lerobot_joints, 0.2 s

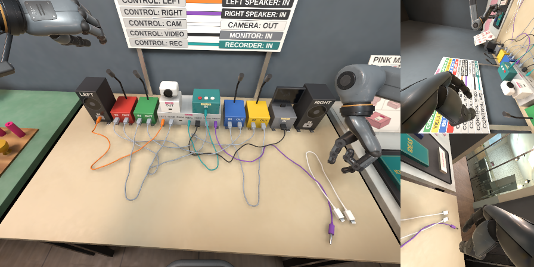R joints 66 90 -80 90 -73 116 -31, 380 -382 165, -26 37 -89, -82 -58 0, 10, tips 17 28 123, 25 65 125, 6 44 74, -13 41 67. L joints 61 108 -60 110 -23 27 76, 591 264 406, 75 -5 -66, -19 94 -28, 11, tips 16 -27 124, 25 -65 125, 6 -44 75, -13 -40 66. Torso joints 630. Base. Head 0 50. Camera 127 0 600, 64 0 -77, 0 -100 0
{"right_j1.pos": 65.5, "right_j2.pos": 89.6, "right_j3.pos": -80.4, "right_j4.pos": 90.3, "right_j5.pos": -73.2, "right_j6.pos": 115.7, "right_j7.pos": -30.7, "right_grip.pos": 10, "right_thumb_x.pos": 16.6, "right_thumb_y.pos": 28.2, "right_thumb_z.pos": 123.3, "right_index_x.pos": 25.1, "right_index_y.pos": 64.8, "right_index_z.pos": 125.2, "right_middle_x.pos": 5.6, "right_middle_y.pos": 44.0, "right_middle_z.pos": 74.5, "right_ring_x.pos": -13.1, "right_ring_y.pos": 40.6, "right_ring_z.pos": 66.8, "left_j1.pos": 61.1, "left_j2.pos": 107.9, "left_j3.pos": -60.2, "left_j4.pos": 109.7, "left_j5.pos": -22.8, "left_j6.pos": 26.9, "left_j7.pos": 76.5, "left_grip.pos": 11, "left_thumb_x.pos": 16.4, "left_thumb_y.pos": -27.1, "left_thumb_z.pos": 123.6, "left_index_x.pos": 25.2, "left_index_y.pos": -65.1, "left_index_z.pos": 124.6, "left_middle_x.pos": 5.6, "left_middle_y.pos": -44.0, "left_middle_z.pos": 74.7, "left_ring_x.pos": -13.1, "left_ring_y.pos": -40.0, "left_ring_z.pos": 66.3, "t1.pos": 629.8, "forward.pos": 0.0, "left.pos": 0.0, "turn_left.pos": 0.0, "pan.pos": 0.0, "tilt.pos": 50.1}

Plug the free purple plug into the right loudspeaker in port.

{"right_j1.pos": 68.3, "right_j2.pos": 89.9, "right_j3.pos": -84.5, "right_j4.pos": 93.6, "right_j5.pos": -78.7, "right_j6.pos": 115.4, "right_j7.pos": -36.8, "right_grip.pos": 10, "right_thumb_x.pos": 16.5, "right_thumb_y.pos": 28.2, "right_thumb_z.pos": 123.4, "right_index_x.pos": 25.4, "right_index_y.pos": 64.8, "right_index_z.pos": 125.2, "right_middle_x.pos": 5.6, "right_middle_y.pos": 43.8, "right_middle_z.pos": 74.3, "right_ring_x.pos": -13.3, "right_ring_y.pos": 40.7, "right_ring_z.pos": 66.0, "left_j1.pos": 61.2, "left_j2.pos": 108.0, "left_j3.pos": -60.2, "left_j4.pos": 109.7, "left_j5.pos": -22.9, "left_j6.pos": 26.9, "left_j7.pos": 76.6, "left_grip.pos": 11, "left_thumb_x.pos": 16.5, "left_thumb_y.pos": -27.0, "left_thumb_z.pos": 123.6, "left_index_x.pos": 25.5, "left_index_y.pos": -64.7, "left_index_z.pos": 124.5, "left_middle_x.pos": 5.6, "left_middle_y.pos": -43.4, "left_middle_z.pos": 74.1, "left_ring_x.pos": -13.2, "left_ring_y.pos": -40.0, "left_ring_z.pos": 66.4, "t1.pos": 629.2, "forward.pos": 0.0, "left.pos": 0.0, "turn_left.pos": 0.0, "pan.pos": 0.0, "tilt.pos": 50.1}
